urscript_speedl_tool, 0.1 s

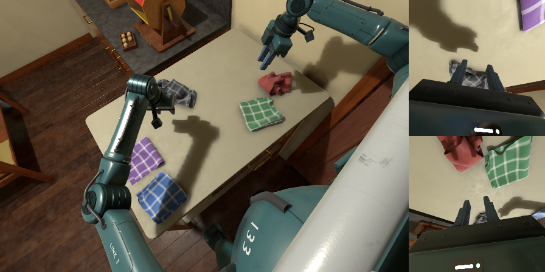R 161 517 534, -31 95 -2, 7 0 -100, 31. L -199 586 393, 0 97 26, -100 -1 6, 43. Base. Camera 1505, -8 90 43, 100 9 0

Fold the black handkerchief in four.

speedl(in_tool([0.000, 0.000, 0.000, 0.00, 0.00, 0.00]), a=5) # right
rq_move(184) # right
speedl(in_tool([-0.017, -0.007, 0.005, 0.02, -0.01, 0.08]), a=5) # left
rq_move(154) # left
set_base([0.000, 0.000, 0.00])
